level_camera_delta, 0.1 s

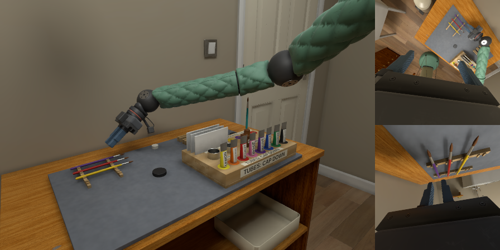R -288 320 806, -64 61 -47, 59 0 -80, 20. L -304 -222 533, 0 100 0, 45 0 89, 110. Camera 403, -1 31 95, 100 3 0

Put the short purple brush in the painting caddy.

R496504497500500500500 L499500500
